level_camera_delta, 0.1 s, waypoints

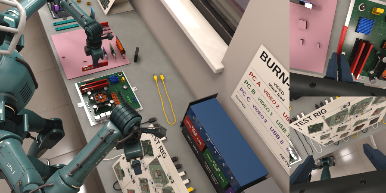R 54 807 382, 17 98 3, 22 0 -98, 110. L -129 1065 971, 0 100 0, 42 0 -91, 5. Base. Camera 1170, 9 80 59, 99 -11 0

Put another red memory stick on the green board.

R500500500500500500500 L502509443499500500495 B500500500
